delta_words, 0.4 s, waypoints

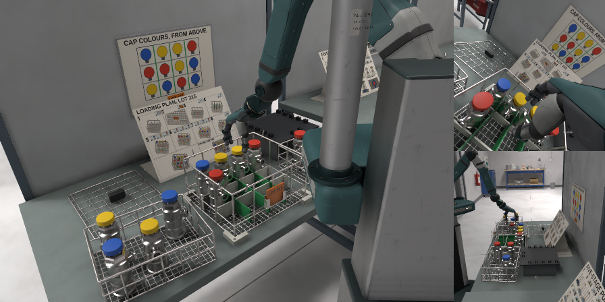R 2 473 941, -6 100 -2, -62 -2 78, 58, tips 15 10 125, 23 84 126, 6 83 125. Base. Camera 1443, -3 46 89, 100 6 0

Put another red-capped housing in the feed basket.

R right 112 up 1 away 92 tipnear 3 cw 27 tipleft 7 close 1t500500500i500500500m500500500 B500500500
